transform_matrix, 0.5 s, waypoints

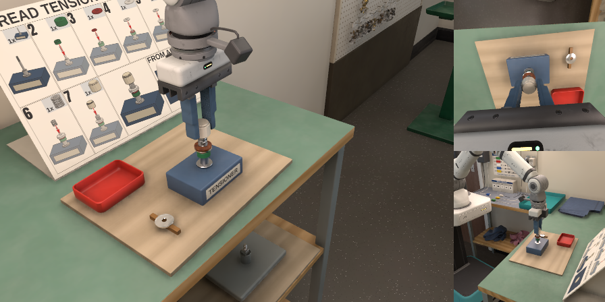R 700 1 121, -1 0 -100, -21 98 0, 28. Camera 235 309 457, 65 -50 -57, -63 -78 -4
matrix: -0.977 -0.215 -0.005 0.700 -0.215 0.977 0.002 0.001 0.005 0.003 -1.000 0.121; gripper: 0.028

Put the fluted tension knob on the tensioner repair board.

matrix: -0.949 -0.316 -0.006 0.701 -0.316 0.949 0.001 0.000 0.005 0.003 -1.000 0.120; gripper: 0.018
